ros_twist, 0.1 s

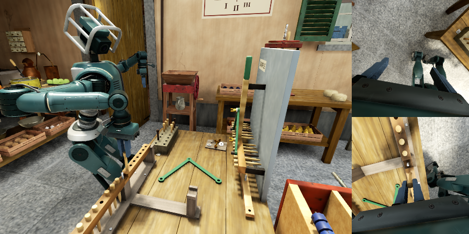R 169 -499 191, 0 0 -100, -88 47 0, 14. L 298 280 294, 0 0 -100, 0 -100 0, 110. Base. Camera 223 -1120 571, 21 91 -37, 97 -23 -1

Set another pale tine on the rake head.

right_twist: {linear: {x: -0.004, y: 0.002, z: -0.078}, angular: {x: 0.00, y: 0.00, z: 0.00}}
right_gripper: {position: 0.024}
left_twist: {linear: {x: 0.000, y: 0.000, z: 0.000}, angular: {x: 0.00, y: 0.00, z: 0.00}}
left_gripper: {position: 0.110}
cmd_vel: {linear: {x: 0.000, y: 0.000}, angular: {z: 0.00}}
